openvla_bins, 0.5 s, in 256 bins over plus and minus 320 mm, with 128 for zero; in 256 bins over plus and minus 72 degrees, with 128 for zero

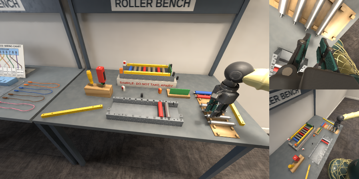R 416 115 579, 0 80 60, 12 60 -79, 29. Base. Camera 542, 0 -80 -61

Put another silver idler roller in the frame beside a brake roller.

153 138 128 128 144 141 66 128 128 128
